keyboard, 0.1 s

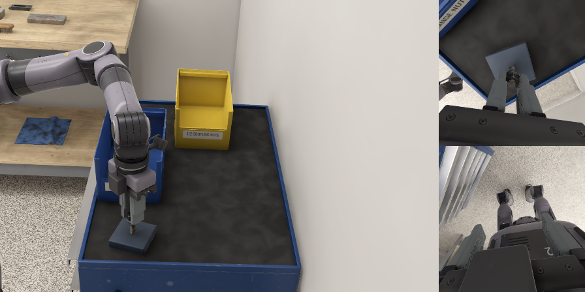R -485 613 889, 0 100 0, -68 0 -73, 94. L -124 784 900, 0 100 -1, 71 -1 -71, 20. Camera 858, 4 55 83, 100 -7 0

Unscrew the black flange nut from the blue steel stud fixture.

L> q9 z13
